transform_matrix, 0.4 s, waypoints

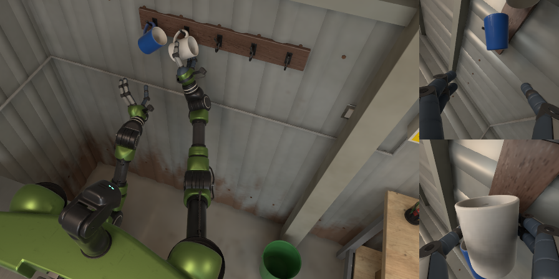R 855 126 1481, 75 42 51, 65 -32 -69, 66, tips 0 -40 144, 12 43 146, -12 43 146. L 704 280 1354, 77 44 46, 62 -36 -70, 112, tips 0 66 145, 12 -64 147, -12 -63 147. Camera -112 -290 2333, 56 16 -81, 33 -94 4
right matrix: 0.125 0.651 0.749 0.855 -0.846 -0.324 0.423 0.126 0.518 -0.687 0.510 1.481; gripper: 0.066; thumb: 0.000 -0.040 0.144; index: 0.012 0.043 0.146; middle: -0.012 0.043 0.146
left matrix: 0.140 0.617 0.775 0.704 -0.825 -0.359 0.436 0.280 0.547 -0.700 0.459 1.354; gripper: 0.112; thumb: 0.000 0.066 0.145; index: 0.012 -0.064 0.147; middle: -0.012 -0.063 0.147

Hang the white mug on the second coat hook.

right matrix: 0.127 0.649 0.750 0.855 -0.846 -0.324 0.424 0.127 0.518 -0.688 0.507 1.480; gripper: 0.070; thumb: 0.000 -0.043 0.145; index: 0.012 0.046 0.147; middle: -0.012 0.045 0.147
left matrix: 0.140 0.617 0.774 0.704 -0.826 -0.359 0.435 0.280 0.546 -0.701 0.459 1.354; gripper: 0.113; middle: -0.012 -0.064 0.147
